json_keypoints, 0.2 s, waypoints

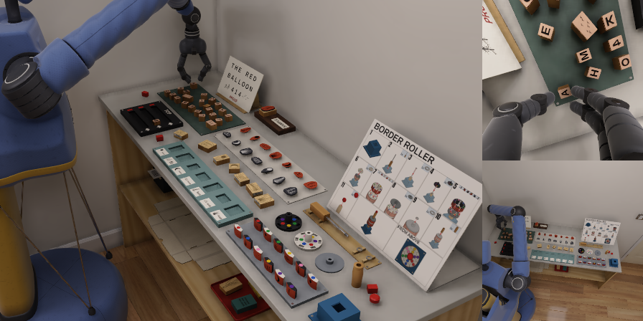R 698 355 49, 0 -1 -100, -97 24 0, 28, tips 0 -26 176, 15 24 178, -15 25 178. Base. Camera 147 -1937 1065, 27 81 -52, 95 -32 0
{"arm": {"points": [698.0, 355.5, 168.6, 721.4, 349.1, 48.7, 675.2, 360.4, 48.5], "thumb": [0.0, -25.7, 176.4], "index": [15.2, 24.3, 178.4], "middle": [-15.2, 24.5, 178.1]}, "base": [0.0, 0.0, 0.000]}

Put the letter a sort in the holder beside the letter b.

{"arm": {"points": [696.5, 356.6, 163.9, 720.1, 350.1, 44.0, 673.6, 361.5, 43.8], "thumb": [0.0, -26.2, 177.2], "index": [15.2, 24.4, 178.3], "middle": [-15.2, 25.0, 177.7]}, "base": [0.0, -0.1, 0.000]}
